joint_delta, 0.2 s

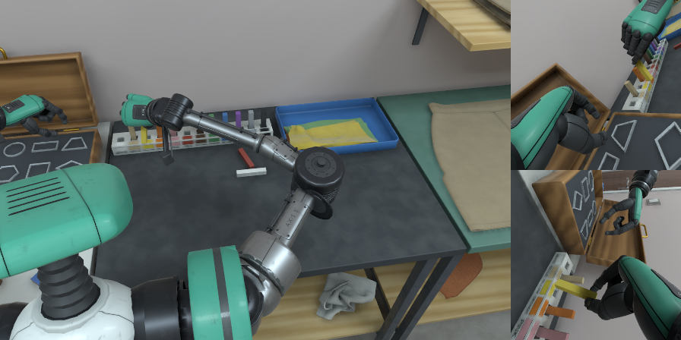R joints 120 48 -90 104 71 -36 -28, 684 -69 929, 76 -4 -65, 15 98 11, 3, tips 17 33 125, 16 57 126, 7 45 65, -10 42 58, -22 41 53. L joints 130 54 -106 88 133 -30 -36, 695 144 926, 31 -36 -88, -58 67 -47, 12, tips 15 -28 125, 16 -67 126, 6 -43 74, -10 -40 66, -22 -39 59. Torso joints 92. Base. Camera -183 -200 1593, 69 -13 -72, -18 -98 1

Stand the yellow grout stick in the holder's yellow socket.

R493483493475498527434497t501511497i501490497m500500500r500500500l500500500 L499500500500500500500499t500500500i500500500m500500499r500500500l500500500 B500500500
